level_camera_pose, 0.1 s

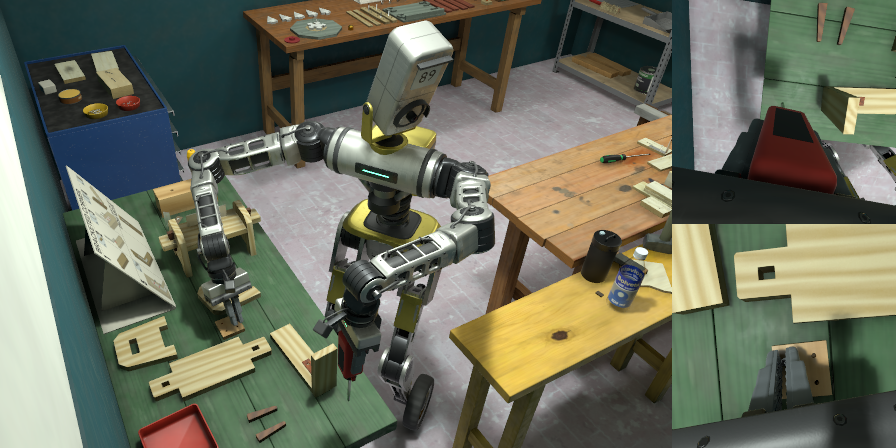R -242 1127 1011, 20 94 -28, -80 0 -60, 6. L 42 933 737, -8 100 -3, -39 -1 92, 42. Base. Camera 1988, 1 63 78, 100 -1 0
R439782503520594472420500440006 L511733434492600497461499592042 B500500500

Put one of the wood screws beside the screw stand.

R439783503520594471420499441004 L511733434492600497461499592032
